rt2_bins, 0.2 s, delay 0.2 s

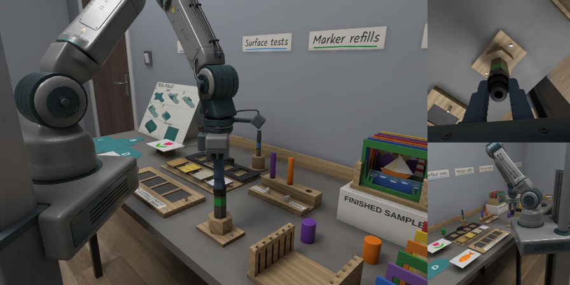R 115 -351 137, 0 0 -100, -100 -9 0, 24. Base. Camera -502 -449 422, 94 17 -29, 17 -99 -2

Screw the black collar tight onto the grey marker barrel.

0 128 128 127 127 129 131 178 128 128 128
